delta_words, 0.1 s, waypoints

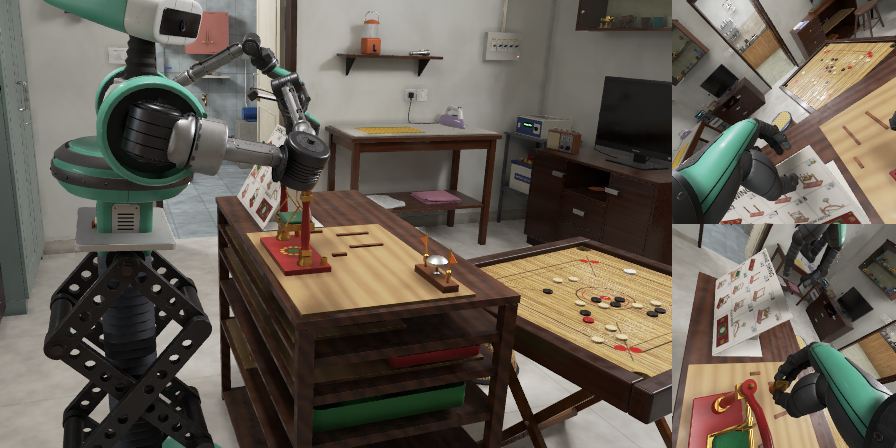R -91 299 1644, 4 100 6, 31 -7 95, 8, tips 15 34 124, 23 58 126, 6 56 125, -10 43 56, -22 42 51. L -120 207 1839, 7 100 2, -93 8 -35, 36, tips 15 -21 124, 24 -73 126, 7 -72 125, -10 -40 66, -21 -39 60. Base. Camera 563, 1 29 96, 100 -3 0

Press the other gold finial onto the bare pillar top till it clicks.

R left 35 up 9 tipaway 1 cw 7 close 8t501514495i498491497m500492496r500500500l501499500 L right 0 tipaway 0 close 1t500501500i500500500m500500500r500500500l501500499 B500499500
